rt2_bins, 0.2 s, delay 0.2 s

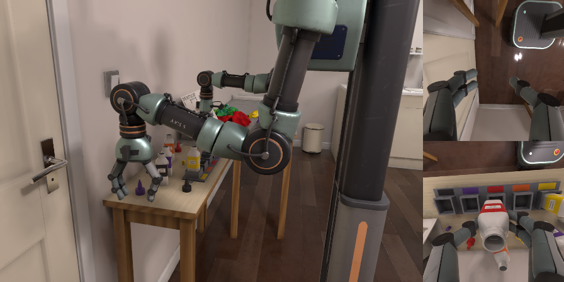R 452 -473 156, 0 -1 -100, -1 100 -1, 40, tips 0 -28 145, 12 28 146, -12 28 146. L 429 228 173, 0 0 -100, -100 1 0, 56, tips 0 37 145, 12 -36 147, -12 -36 147. Base. Camera 83 843 513, 24 -93 -28, -97 -26 2

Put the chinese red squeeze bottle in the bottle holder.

0 128 127 128 128 128 128 205 128 128 128 128 128 128 128 128 128 128 127 128 128 128 128 141 128 128 128 128 128 128 128 128 128 128 128 128
